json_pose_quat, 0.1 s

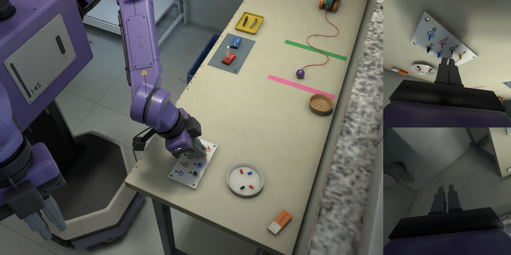R 483 -350 260, 22 -13 -97, 50 87 0, 11. L 569 -17 39, 40 24 -88, -51 86 0, 5. Camera 745 -421 740, -26 53 -81, 90 43 0
{"right": {"position": [0.483, -0.350, 0.260], "rotation": [0.125, 0.256, 0.958, -0.034], "gripper": 0.011}, "left": {"position": [0.569, -0.017, 0.039], "rotation": [0.232, -0.254, 0.937, 0.066], "gripper": 0.005}}

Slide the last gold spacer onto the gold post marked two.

{"left": {"position": [0.568, -0.018, 0.033]}}
